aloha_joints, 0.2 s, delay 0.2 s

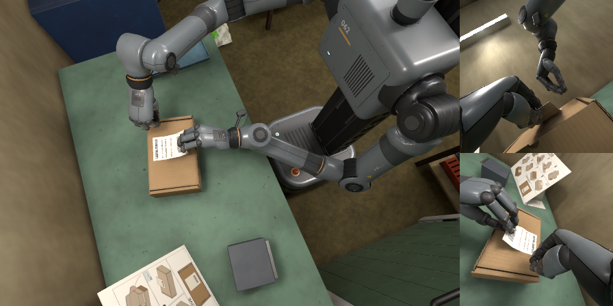R joints 60 37 -35 82 71 -80 -13, 676 -97 928, -5 -7 -100, 56 82 -9, 0, tips 17 42 123, 24 54 125, 6 51 124, -13 51 121. L joints 11 13 -37 101 -62 -28 76, 618 -7 915, 82 -22 -53, -51 12 -85, 0, tips 17 -40 123, 24 -52 125, 6 -53 125, -13 -49 120. Torso joints 563. Base. Camera 579 294 1657, -10 -28 -96, -93 37 -1
[0.196, 0.231, -0.638, 1.767, -1.080, -0.490, 1.324, 0.00, 0.017, -0.040, 0.123, 0.024, -0.052, 0.125, 0.006, -0.053, 0.125, -0.013, -0.049, 0.120, 1.044, 0.638, -0.614, 1.423, 1.235, -1.400, -0.220, 0.00, 0.017, 0.042, 0.123, 0.024, 0.054, 0.125, 0.006, 0.051, 0.124, -0.013, 0.051, 0.121, 0.563, 0.000, 0.000, 0.000]

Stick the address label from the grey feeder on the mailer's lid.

[0.196, 0.235, -0.645, 1.771, -1.052, -0.503, 1.302, 0.01, 0.019, -0.051, 0.119, 0.023, -0.046, 0.122, 0.006, -0.050, 0.123, -0.013, -0.048, 0.120, 1.044, 0.633, -0.617, 1.417, 1.230, -1.393, -0.222, 0.00, 0.017, 0.045, 0.122, 0.024, 0.052, 0.123, 0.006, 0.050, 0.124, -0.013, 0.052, 0.121, 0.563, 0.000, 0.000, 0.000]
